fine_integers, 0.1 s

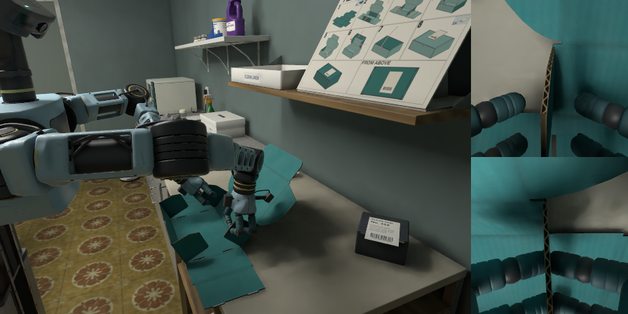R 504 -121 930, -18 0 -98, 0 -100 0, 0, tips 19 -7 107, 19 5 107, -19 7 106, -19 -5 106. L 510 134 925, 68 0 -73, 1 -100 0, 33, tips 19 25 109, 19 -25 109, -19 -25 109, -19 25 109. Base. Camera 257 -784 1403, 33 88 -33, 93 -37 -4
50379,-12072,92955,-31263,-20,2799,0,1857,-693,10724,1857,534,10699,-1857,669,10639,-1857,-534,10607,51016,13409,92547,-29225,-165,-11519,3320,1857,2472,10890,1857,-2468,10938,-1857,-2486,10905,-1857,2470,10898,0,0,0

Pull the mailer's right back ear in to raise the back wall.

50380,-12088,92780,-31272,-23,2719,0,1856,504,9636,1857,-1250,8905,-1857,-1153,8894,-1857,1193,8961,51068,13426,92526,-29209,-165,-11524,3436,1857,2520,10949,1857,-2616,10896,-1857,-2575,10932,-1857,2564,10938,4,-1,0
